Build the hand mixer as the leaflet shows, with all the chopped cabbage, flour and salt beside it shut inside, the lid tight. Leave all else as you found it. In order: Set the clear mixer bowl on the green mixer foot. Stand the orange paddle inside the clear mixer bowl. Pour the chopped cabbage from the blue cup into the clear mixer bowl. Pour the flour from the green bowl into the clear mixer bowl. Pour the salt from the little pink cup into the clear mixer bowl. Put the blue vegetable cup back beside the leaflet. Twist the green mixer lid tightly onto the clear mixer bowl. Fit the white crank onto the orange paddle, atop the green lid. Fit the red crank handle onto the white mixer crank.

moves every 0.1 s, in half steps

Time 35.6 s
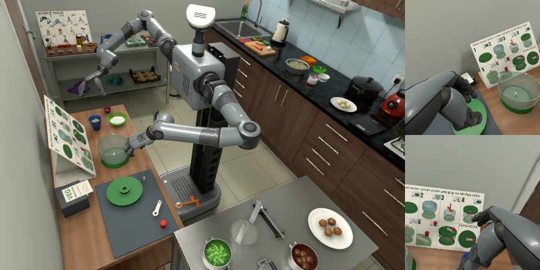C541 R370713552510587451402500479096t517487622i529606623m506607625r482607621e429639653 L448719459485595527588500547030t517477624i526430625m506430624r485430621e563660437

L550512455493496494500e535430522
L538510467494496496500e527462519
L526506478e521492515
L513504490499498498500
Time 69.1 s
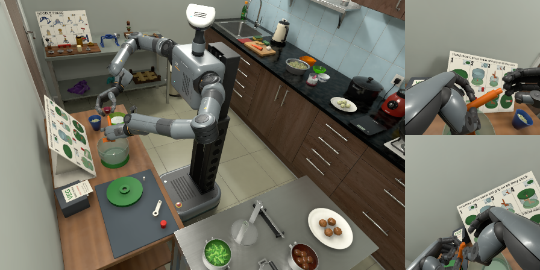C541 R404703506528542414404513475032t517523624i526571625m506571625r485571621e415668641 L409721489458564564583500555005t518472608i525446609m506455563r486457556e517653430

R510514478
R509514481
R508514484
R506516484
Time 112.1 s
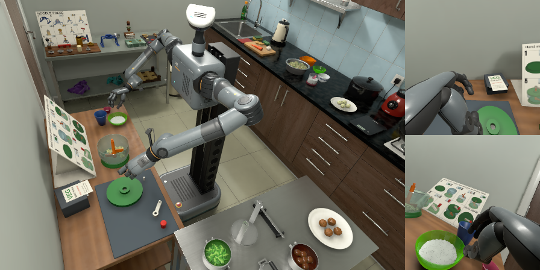C541 R388753585479578441432445452026t517526624i525568625m506568625r487540567e456668669 L446721429463588529562500578021t517480607i526428609m506456575r487460566e555634438

hold
hold
hold
hold
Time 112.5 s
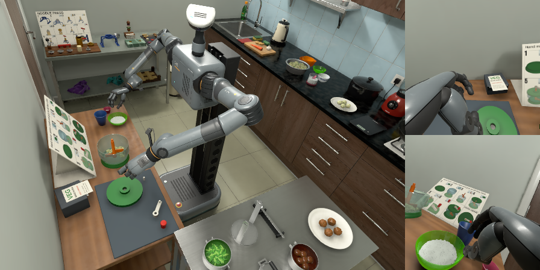C541 R388752585479578441432445452026t517525624i525568625m506568625r487540567e456668669 L446721429463588529562500578021t517480607i526428609m506456575r487460566e555634438

hold
hold
hold
hold
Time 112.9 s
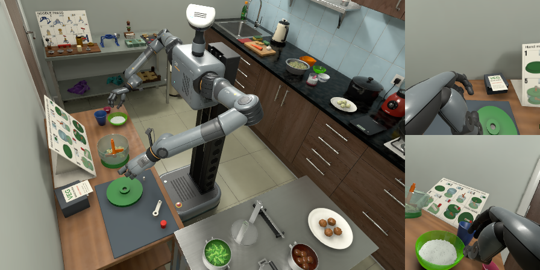C541 R388752585479578441432445452026t517525624i525568625m506568625r487540567e456668669 L446721429463588529562500578021t517480607i526428609m506456575r487460566e555634438

hold
hold
hold
hold
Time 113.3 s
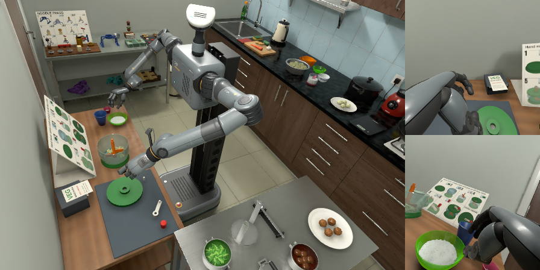C541 R388752585479578441432445452026t517525624i525568625m506568625r487540567e456668669 L446721429463588529562500578021t517480607i526428609m506456575r487460566e555634438

hold
hold
hold
hold
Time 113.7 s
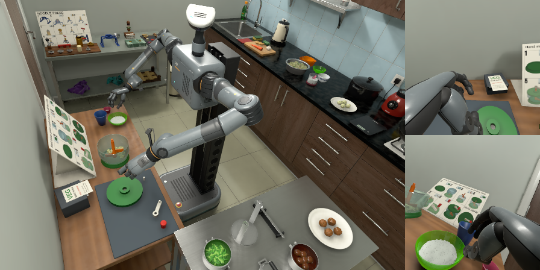C541 R388752585479578441432445452026t517525624i525568625m506568625r487540567e456668669 L446721429463588529562500578021t517480607i526428609m506456575r487460566e555634438

hold
hold
hold
hold
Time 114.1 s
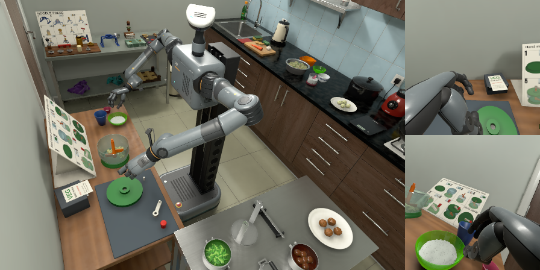C541 R388752585479578441432445452026t517525624i525568625m506568625r487540567e456668669 L446721429463588529562500578021t517480607i526428609m506456575r487460566e555634438

hold
hold
hold
hold
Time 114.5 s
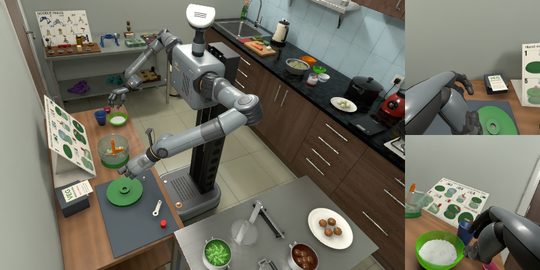C541 R388752585479578441432445452026t517525624i525568625m506568625r487540567e456668669 L446721429463588529562500578021t517480607i526428609m506456575r487460566e555634438

hold
hold
hold
hold
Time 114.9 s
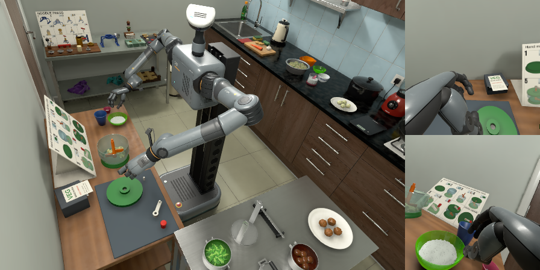C541 R388752585479578441432445452026t517525624i525568625m506568625r487540567e456668669 L446721429463588529562500578021t517480607i526428609m506456575r487460566e555634438

hold
hold
hold
hold
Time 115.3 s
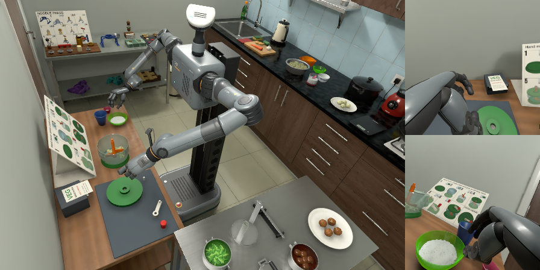C541 R388752585479578441432445452026t517525624i525568625m506568625r487540567e456668669 L446721429463588529562500578021t517480607i526428609m506456575r487460566e555634438

hold
hold
hold
hold
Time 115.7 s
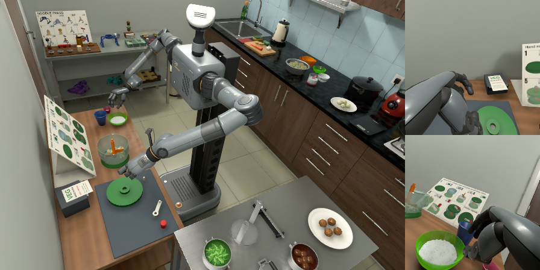C541 R388752585479578441432445452026t517525624i525568625m506568625r487540567e456668669 L446721429463588529562500578021t517480607i526428609m506456575r487460566e555634438

hold
hold
hold
hold
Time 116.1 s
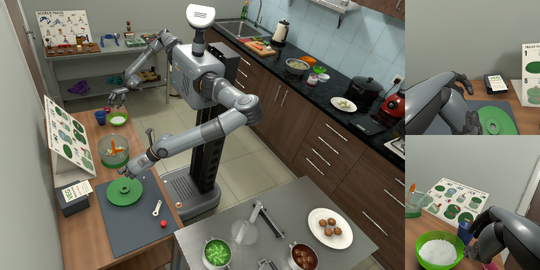C541 R388752585479578441432445452026t517525624i525568625m506568625r487540567e456668669 L446721429463588529562500578021t517480607i526428609m506456575r487460566e555634438

hold
hold
hold
hold
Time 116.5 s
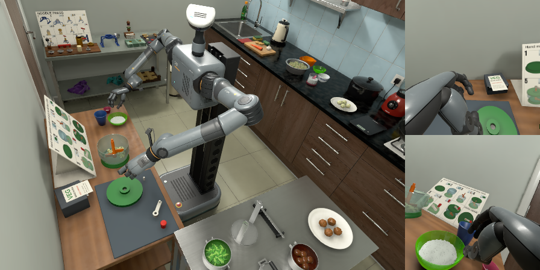C541 R388752585479578441432445452026t517525624i525568625m506568625r487540567e456668669 L446721429463588529562500578021t517480607i526428609m506456575r487460566e555634438

hold
hold
hold
hold
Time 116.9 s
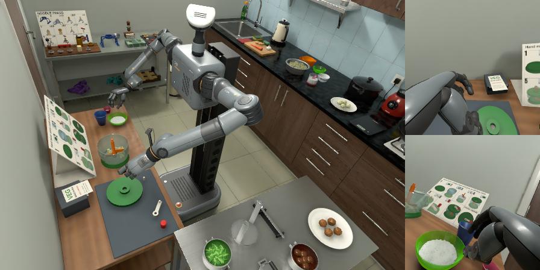C541 R388752585479578441432445452026t517525624i525568625m506568625r487540567e456668669 L446721429463588529562500578021t517480607i526428609m506456575r487460566e555634438

hold
R517500499
R538502497500496500500e510492504
R559502497500492500500e516486506
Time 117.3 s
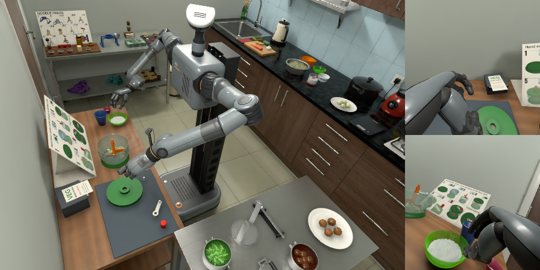C541 R393753584480578440433445450026t517525624i525568625m506568625r487540567e458668670 L446721429463588529562500578021t517480607i526428609m506456575r487460566e555634438

R570504497498492501500e521486509
R558514493498494501500e519504505
R537526489500494500500e513524499
R514536487e504536494
